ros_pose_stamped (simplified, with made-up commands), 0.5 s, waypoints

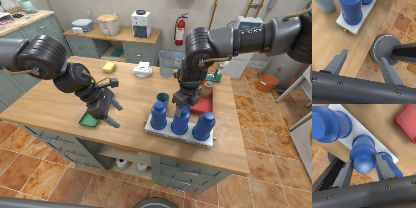R 498 -80 178, 1 -1 -100, 69 -73 1, 52. L 428 183 202, 5 -42 -91, -99 -13 0, 74. Base. Head 5 49. Camera 128 7 635, 65 6 -75, 9 -100 0
right_pose: {position: {x: 0.4983, y: -0.0799, z: 0.1779}, orientation: {x: 0.930, y: 0.369, z: 0.001, w: 0.004}}
right_gripper: {position: 0.0516}
left_pose: {position: {x: 0.4281, y: 0.1829, z: 0.2024}, orientation: {x: 0.733, y: -0.645, z: 0.163, w: 0.143}}
left_gripper: {position: 0.0741}
base: {forward: 0.0000, left: 0.0000, turn_left: 0.000}
head: {pan: 0.086, tilt: 0.853}

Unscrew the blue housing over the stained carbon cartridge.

right_pose: {position: {x: 0.4976, y: -0.0796, z: 0.1770}, orientation: {x: 0.958, y: 0.288, z: 0.001, w: 0.002}}
right_gripper: {position: 0.0296}
left_pose: {position: {x: 0.4283, y: 0.1831, z: 0.2019}, orientation: {x: 0.734, y: -0.644, z: 0.162, w: 0.144}}
